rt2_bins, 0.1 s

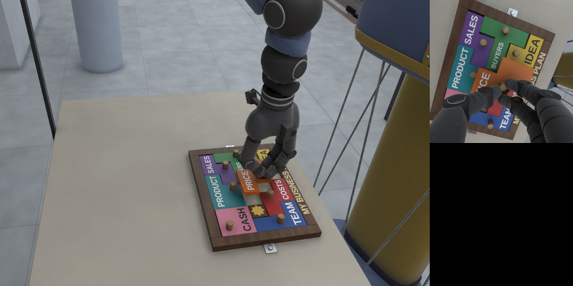R 529 14 76, -6 -7 -100, -100 0 6, 0, tips 0 -12 176, 15 15 179, -15 4 176. Camera 945 508 620, -40 -69 -61, -88 46 6

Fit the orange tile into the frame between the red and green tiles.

0 127 128 124 128 128 129 255 128 128 128 128 128 128 128 128 128
